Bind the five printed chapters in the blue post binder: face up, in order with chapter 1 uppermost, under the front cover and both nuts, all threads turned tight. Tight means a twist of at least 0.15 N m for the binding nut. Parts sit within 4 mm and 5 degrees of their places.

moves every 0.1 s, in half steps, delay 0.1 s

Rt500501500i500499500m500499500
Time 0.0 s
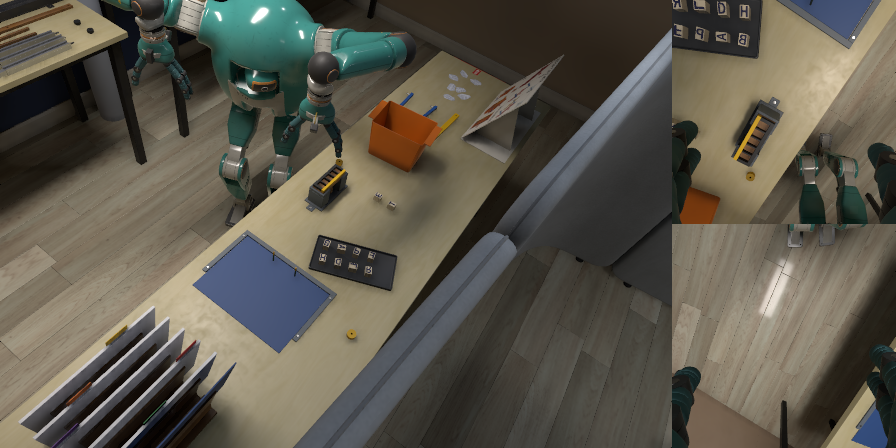C552 R412712521500600499599499487126t500425646i512574647m488574647e354668568 L516715481500600501401500513126t500575645i512426647m488426647e568669533

R500498500t500509500i500491500m500491500
R500496500t500512500i500488500m500488500
R500494500t500511500i500489500m500489500
Rt500508499i500490499m500490499
Rt500506500i500489500m500489500
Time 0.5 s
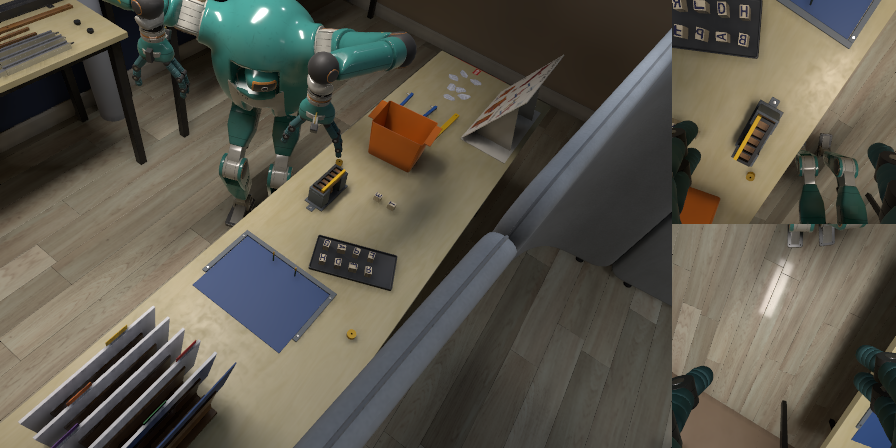C552 R412712521500600499599499487108t500437646i512562647m488562647e354668568 L516715481500600501401500513126t500575645i512426647m488426647e568669533

Rt500506500i500489500m500489500
Rt500506500i500488500m500488500
Rt500507500i500489500m500489500
Rt500508500i500489500m500489500
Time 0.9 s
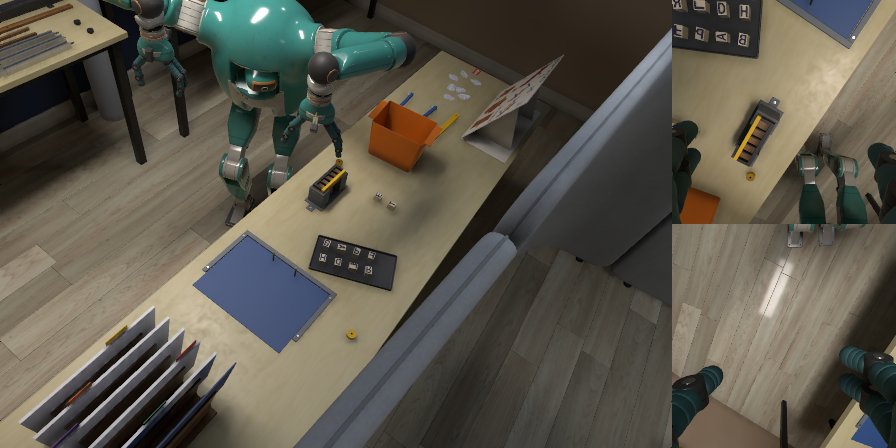C552 R412712521500600499599499487087t500444646i512549647m488549647e354668568 L516715481500600501401500513126t500575645i512426647m488426647e568669533

Rt500509500i500488500m500488500
Rt500509500i500488500m500488500 L500498500
R500488500t500509500i500488500m500488500e496510489 L500488500e503506493
R499472502t500508500i500488500m500488500e493510482 L499470502e505506489
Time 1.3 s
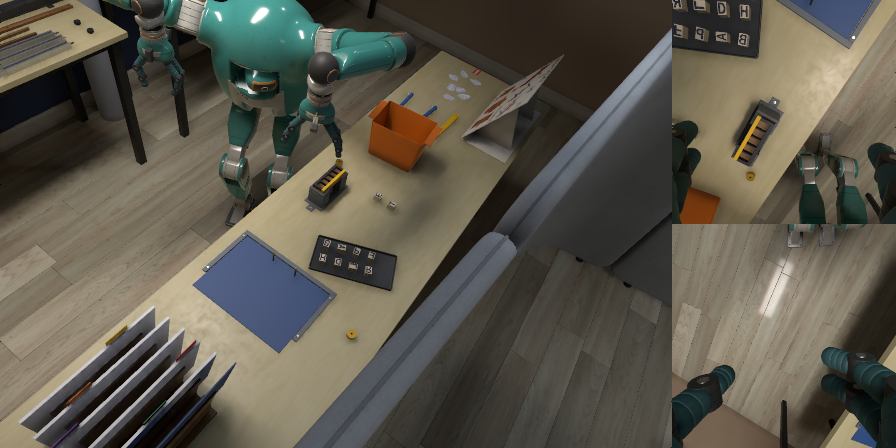C552 R412712521500600499599499487064t500454646i512535647m488535647e354668568 L516715481500600501401500513126t500575645i512426647m488426647e568669533

R499458502497500501500t500511500i500487500m500487500e495500482 L501456503497500501500e504494491
R501446503t500512500i500494500m500494500e501492483 L501446503e499484493
R501446503t500512500i500494500m500494500e504486486 L501444503498500499500e494478493
R500456500t500513500e503478493 L499454502e495472498
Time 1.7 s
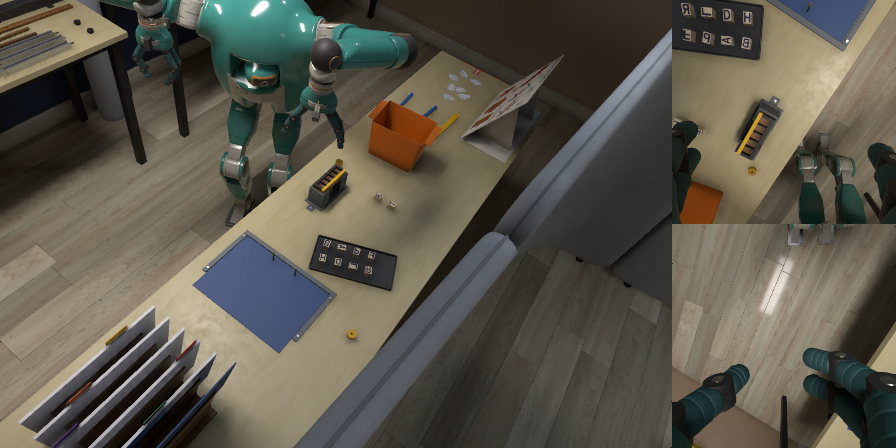C552 R412702521500600498599500487038t500466646i512522647m488522647e354668564 L516705482500600499401500513126t500575645i512426647m488426647e569668532

R500458500500500500500t500503499i500496499m500496499e504470500 L500456500e495466502
R499456502t500511496i500490497m500490497e505470502 L500454500e494464504
R501454503t500503500i500499500m500499500e508470501 L499454502e491464505
R499456502t500504499i500498499m500498499e509472504 L500456500e492462508
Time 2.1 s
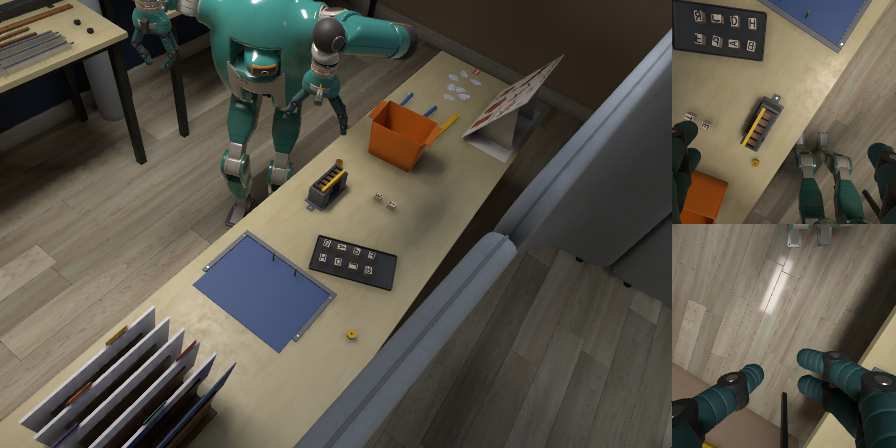C552 R412692522500600498599499487022t500477645i512517646m488517646e355662563 L516694482500600499401500513126t500575645i512426647m488426647e567661532

R501466498t500510497i500494498m500494498e510480502 L501468498e490470509
R499480497t500501501i500503501m500503501e510488502 L499482497e488478508
R498492495503500499500e510496502 L498494495502500501500e486486507
R498508495504500500500e507512494 L499510493504500500500e489504500
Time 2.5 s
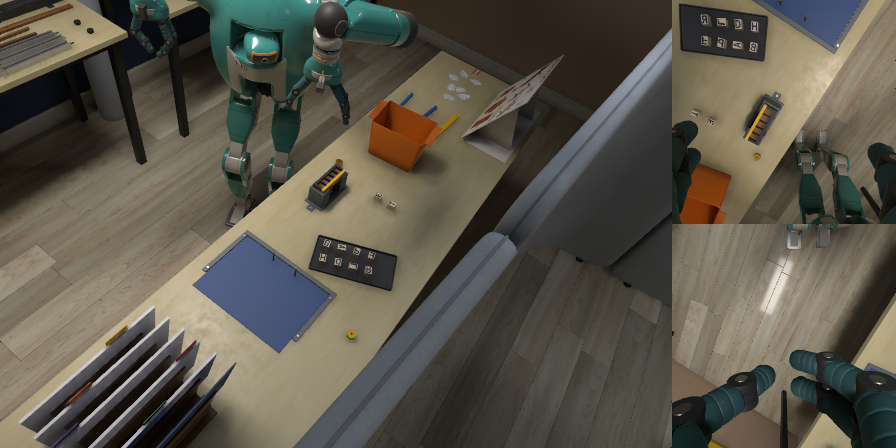C552 R412684522500600498599499487010t500485643i512512645m488512645e357657564 L516686482500600499401500513126t500575645i512426647m488426647e565654533

R500512496e504516491 L500514496
hold
hold
hold
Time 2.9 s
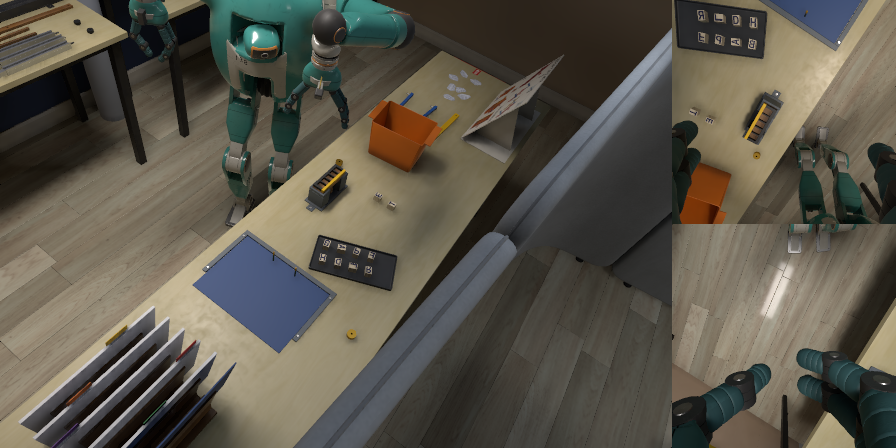C552 R412686520500600500599500487019t500481646i512518647m488518647e358659563 L516689481500600501401500513126t500575645i512426647m488426647e563654533

hold
B502498502
B506495505
B509492507
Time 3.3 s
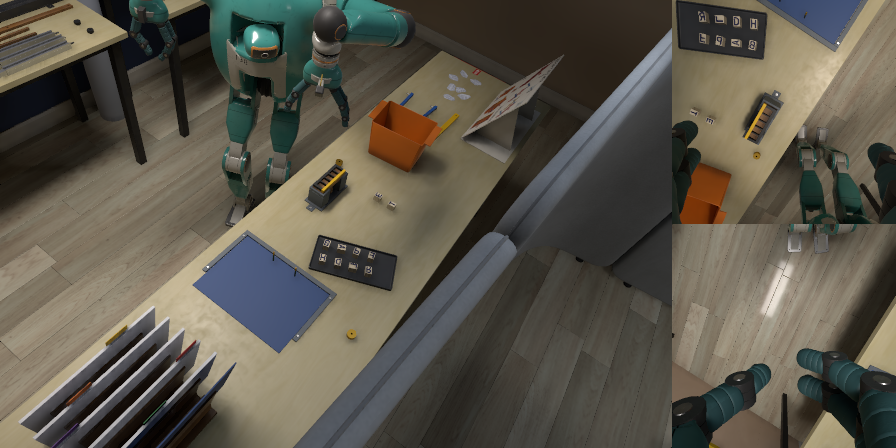C552 R412685521500600500599500487019t500481646i512518647m488518647e358659563 L516688481500600501401500513126t500575645i512426647m488426647e563654533

B512490510
B516488513
B519485515
B522482517
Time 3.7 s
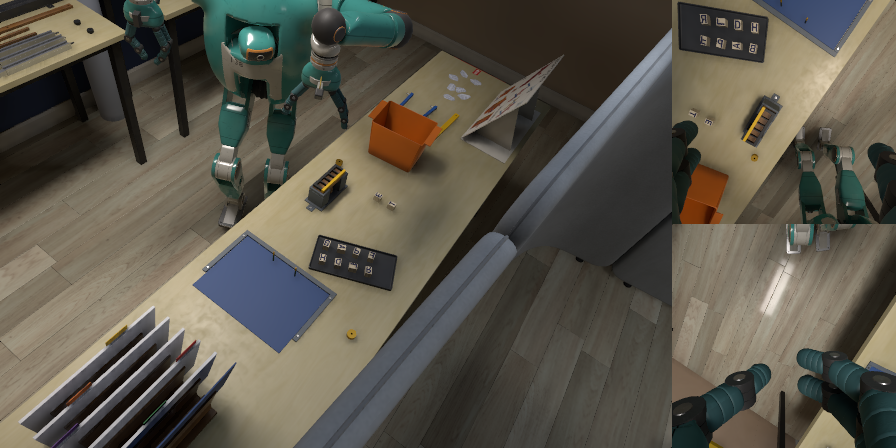C552 R410685514500600499600500490019t500481646i512518647m488518647e355659555 L516688478500600501401500510126t500575645i512426647m488426647e561654531

B524480520
B527478523
B530476525
B533474526
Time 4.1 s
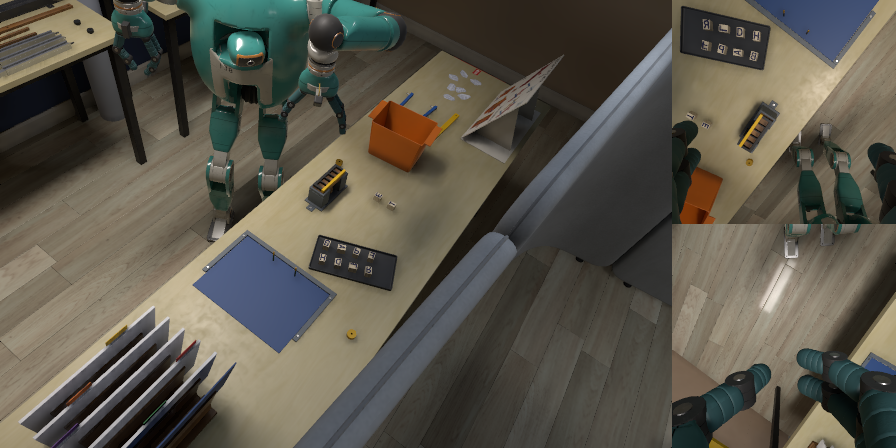C552 R406685501500600499600500496019t500481646i512518647m488518647e349659539 L514688472500600501400500504126t500575645i512426647m488426647e556654527

B535472528
B537470530
B539468532
B542467533
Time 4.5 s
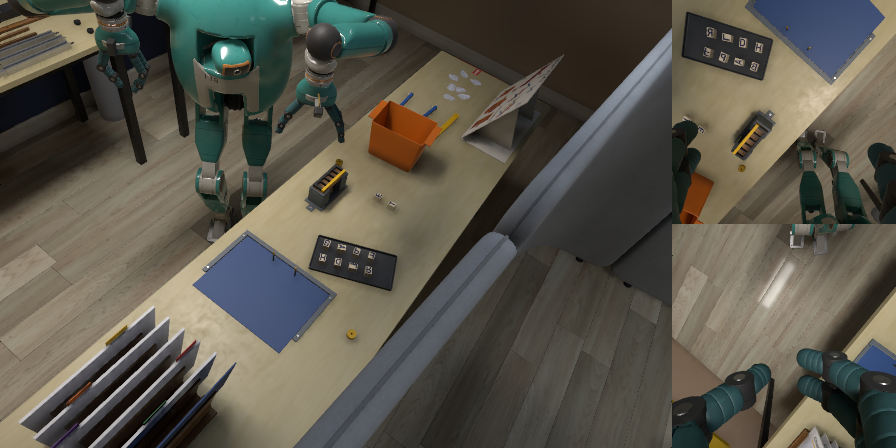C552 R403685483500600500600500505019t500481646i512518647m488518647e343659515 L513688462500600501400500496126t500575645i512426647m488426647e550654521

B543466535
B545465536
B546464537
B547464538
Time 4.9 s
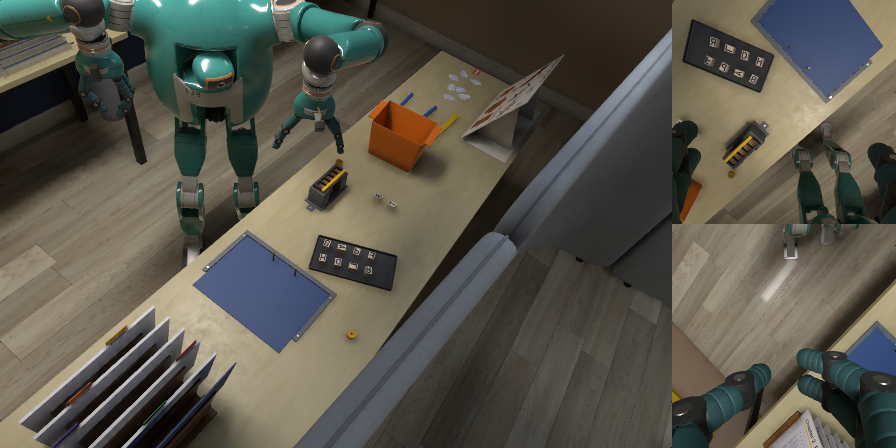C552 R401685459500600500599500515019t500481646i512518647m488518647e338659485 L513688450500600501401500485126t500575645i512426647m488426647e543654513

B547463539
B548462538
B549462538
B549462539
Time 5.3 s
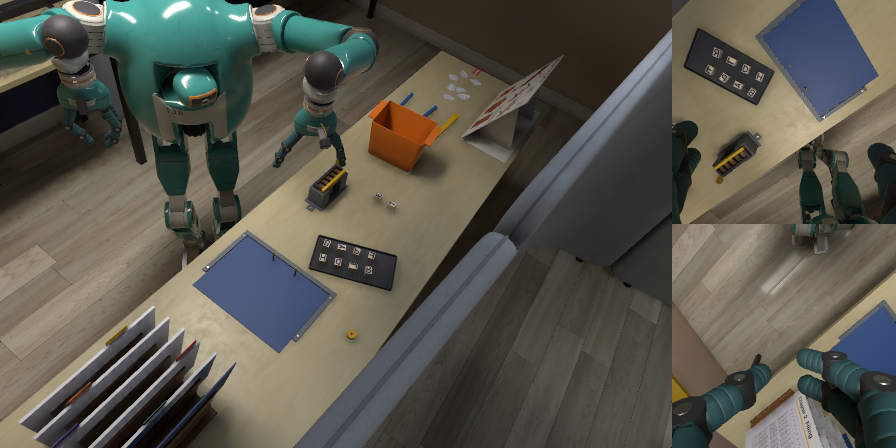C552 R402685433500600500596500527019t500481646i512518647m488518647e336659451 L514688438500600501403500474126t500575645i512426647m488426647e537654503

R501500498 B548462539
B548463539
B547463538
B546463538
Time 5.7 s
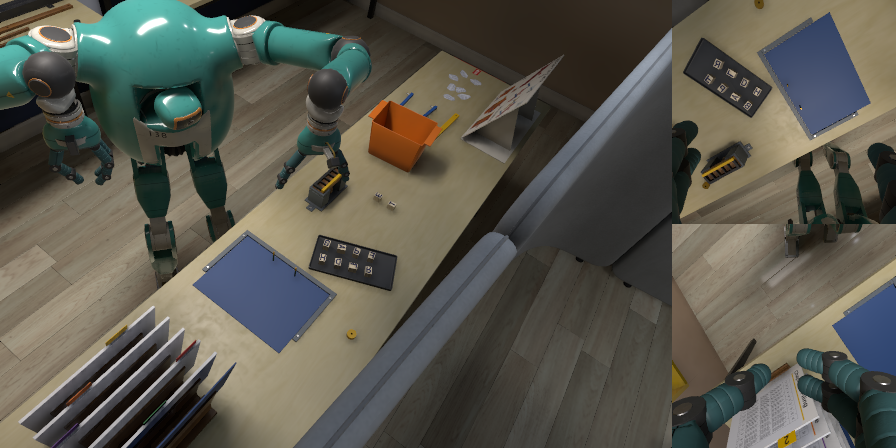C552 R405685407501600500593500538019t500481646i512518647m488518647e338659417 L516688424500600501407500463126t500575645i512426647m488426647e531654493

B546464537
B545465536
B543467534
B541468533
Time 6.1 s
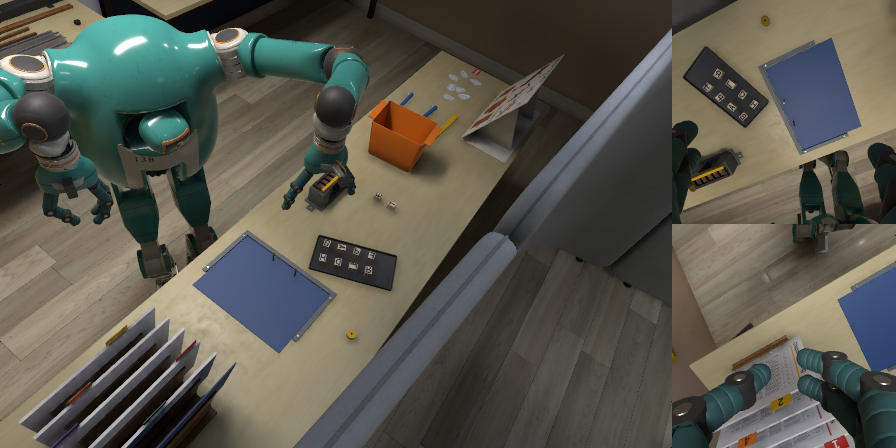C552 R412685382501600500588500548019t500481646i512518647m488518647e344659385 L520688412500600501412500452126t500575645i512426647m488426647e527654482

B538469531
B536470530
B534472528
B532474526
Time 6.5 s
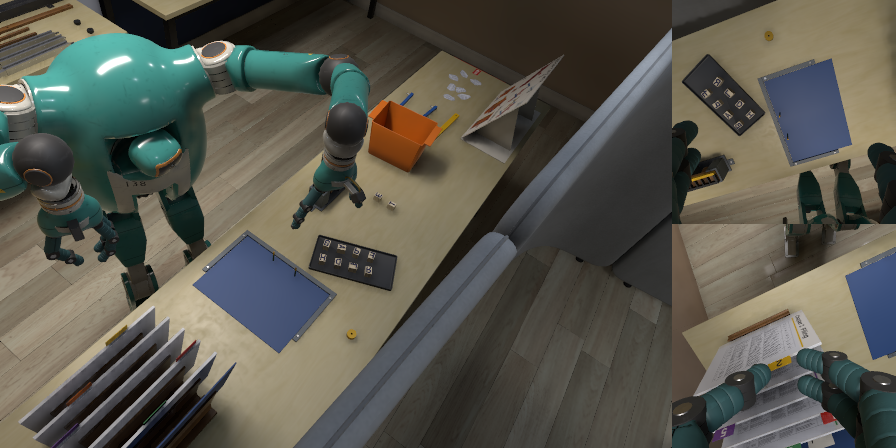C552 R420685362501600500583500556019t500481646i512518647m488518647e352659359 L524688403500600501417500444126t500575645i512426647m488426647e525654473

B530477524
B527479522
B524481519
B521483517
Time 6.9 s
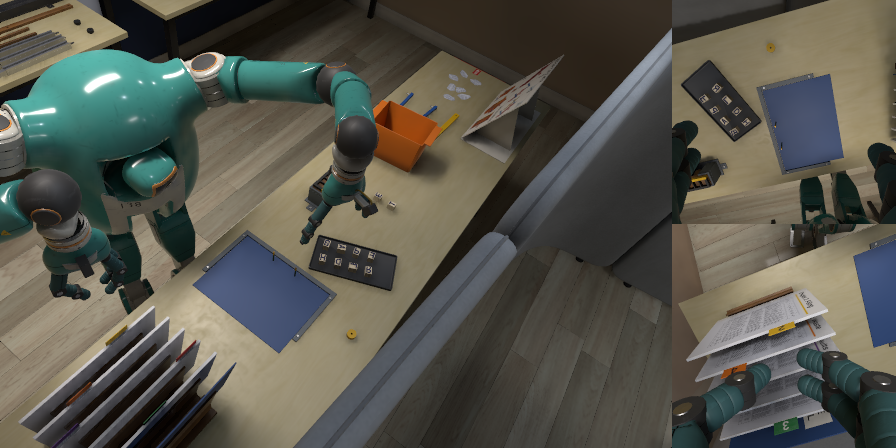C552 R427685347501600500578500562019t500481646i512518647m488518647e360659339 L529688395500600501422500438126t500575645i512426647m488426647e524654465

B518485515
B515488512
B511490509
B508493507
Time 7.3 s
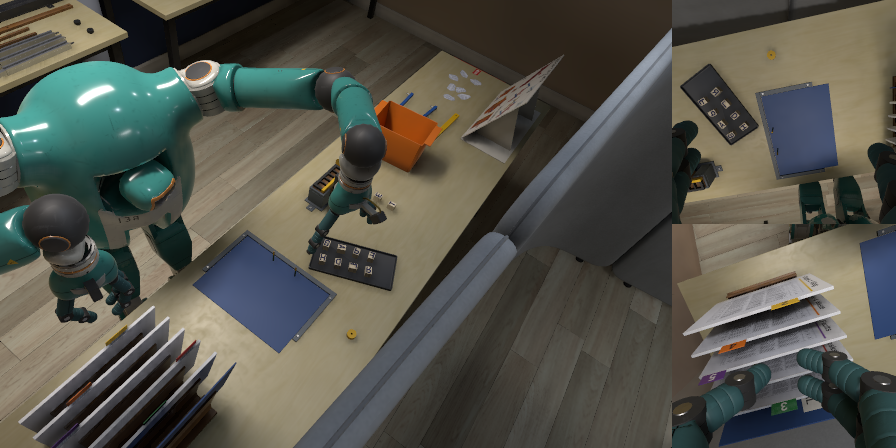C552 R432685338501600500575500566019t500481646i512518647m488518647e365659326 L531688391500600501424500435126t500575645i512426647m488426647e523654460

B505496504
hold
hold
hold
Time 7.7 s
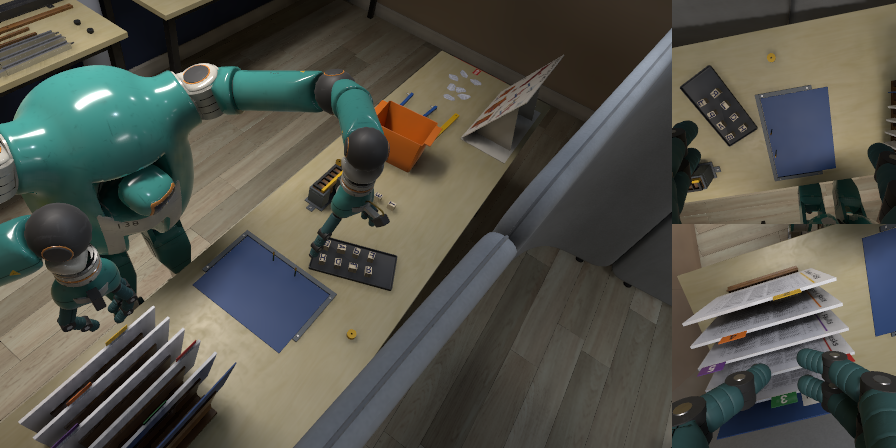C552 R434685336501600500574500567019t500481646i512518647m488518647e367659323 L532688389500600501425500434126t500575645i512426647m488426647e523654459

hold
hold
hold
hold
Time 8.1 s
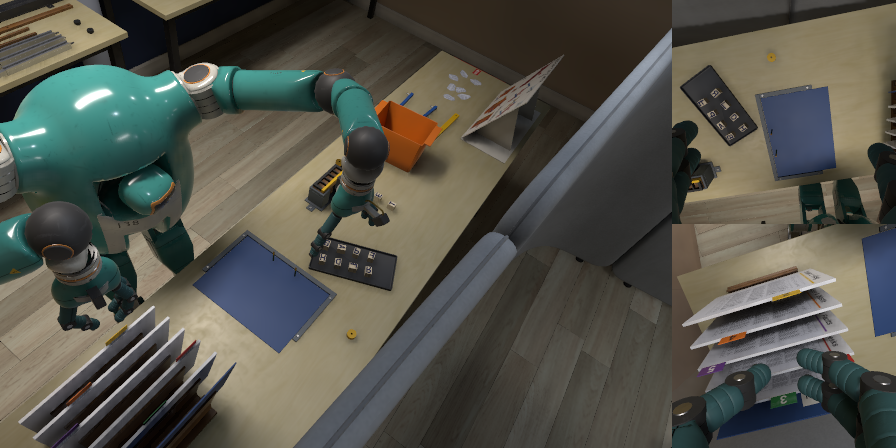C552 R434685336501600500574500567019t500481646i512518647m488518647e367659323 L532688390500600501425500434126t500575645i512426647m488426647e523654459

hold
R500502500
R503506499503506497500
R507512499511516494500e496522494
R511518496517526490500e495538491
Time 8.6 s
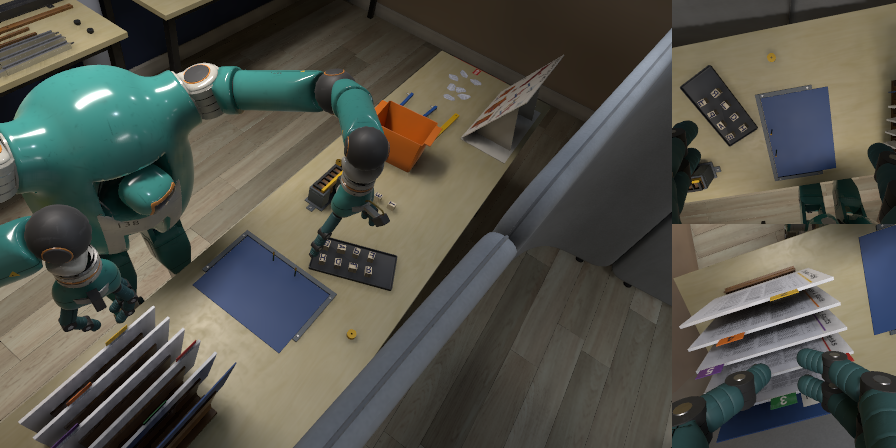C552 R434686336502600502577497564019t500481646i512518647m488518647e366659323 L532688390500600501425500434126t500575645i512426647m488426647e523654459

R514526493523536488500e490548489
R516528489530546487500e485558489
R513534486536552487500e481566489
R511530481538558488500e473568492
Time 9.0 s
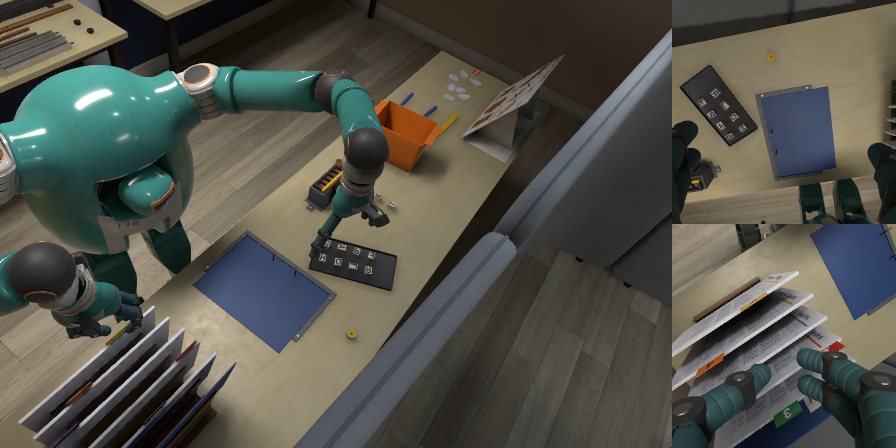C552 R438691335514597520591479537019t500481646i512518647m488518647e365669321 L532688390499600501425500434126t500575645i512426647m488426647e523654459

R508532477539560491500e469570497
R503530473541560492500e467568501
R498526471540556493500e465562504
R496526470537550496500e470554504
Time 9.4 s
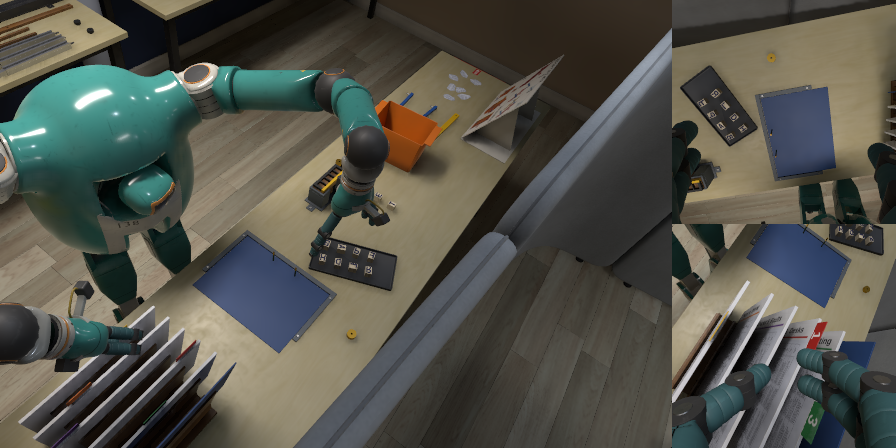C552 R440697330533586537594470486019t500481646i512518647m488518647e358684320 L532687390500600501425500434126t500575645i512426647m488426647e523654459

R495518472531542498500e473542506
R494514478524530500500e481532505
R495508487513518499500e488518503
R498506495506508501500
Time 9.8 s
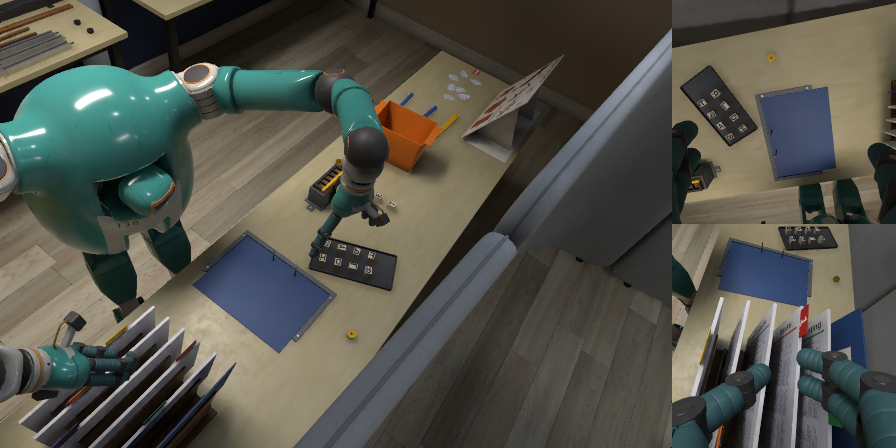C552 R439700324546577544586475455019t500481646i512518647m488518647e352694321 L532688390500600501425500434126t500575645i512426647m488426647e523654459

hold
hold
R497512497510516507500 L496502514497512501500e504496521
R495526491522534514500 L491502531494526504500e508492547
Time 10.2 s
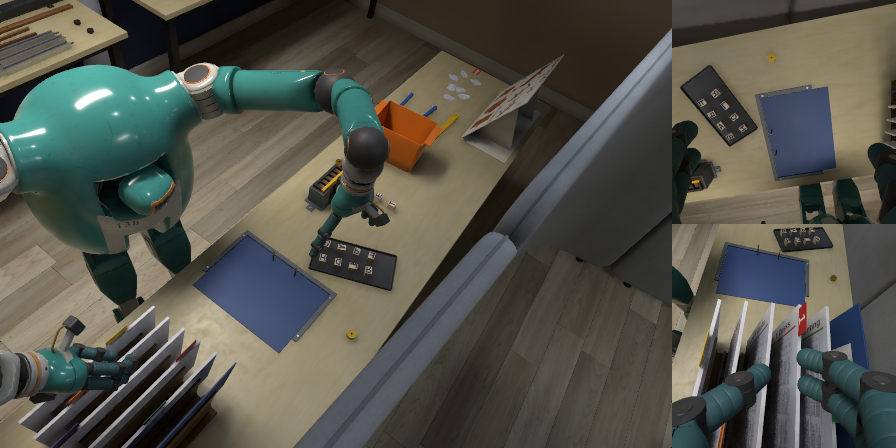C552 R439701324547576545584477451019t500481646i512518647m488518647e351695321 L532688390499600501425500434126t500575645i512426647m488426647e523654459

R491546490530544517500 L486506553491538505500e512500577
R488562488530544517500 L480514570487546505500
R489558491520532513500 L477526582487550505500
R493542495510518507500 L476538585487550505500
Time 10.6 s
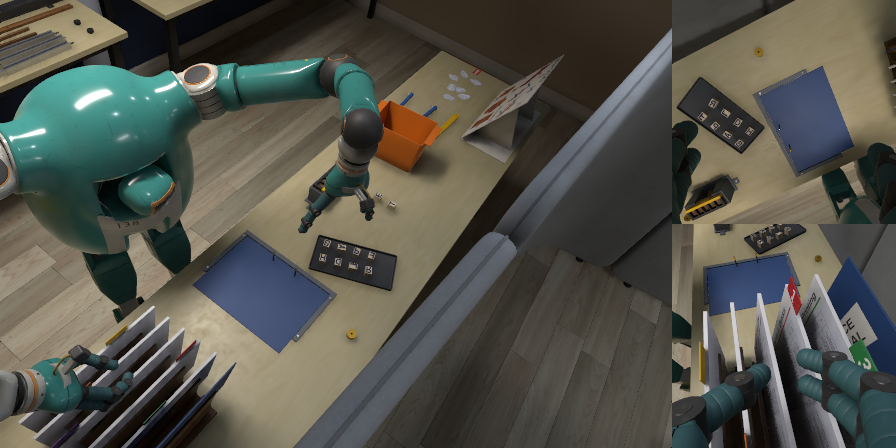C552 R437712321551573545566500425019t500481646i512518647m488518647e345699323 L528690402495600493409493460126t500575645i512426647m488426647e526654474

R496524498 L477554588485548504500
L477570588485548504500
R500500500 L476586585484548502500
L476600579483548499500
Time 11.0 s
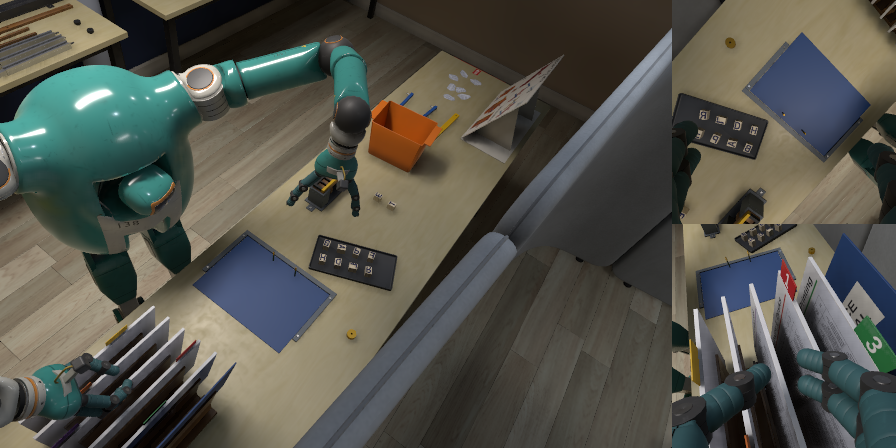C552 R436716321552572545563503422019t500481646i512518647m488518647e342702324 L523703421489598485401488497126t500575645i512426647m488426647e524659500

L480612572483548499500
L483618564483548499500
L487618555481548498500
L489612545480548496500
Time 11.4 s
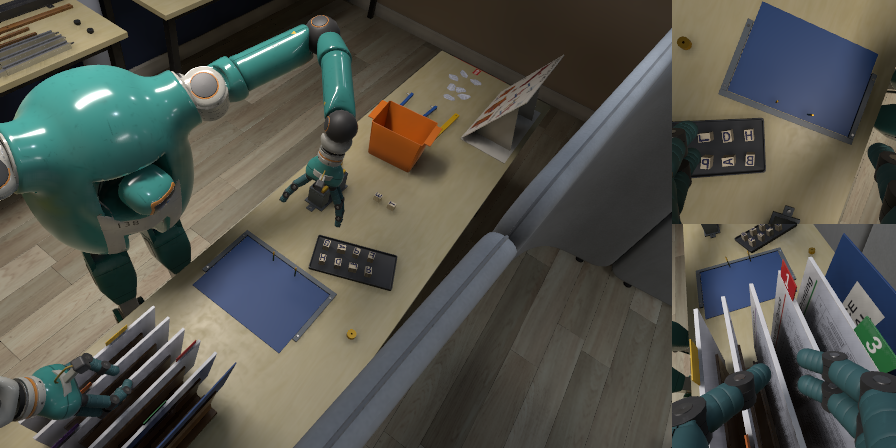C552 R436716321552573545563503422019t500481646i512518647m488518647e342702324 L518728436483596477406491533126t500575645i512426647m488426647e515659520

L492588534481540494500
L495560522485530495500
L498530510493516497500
hold
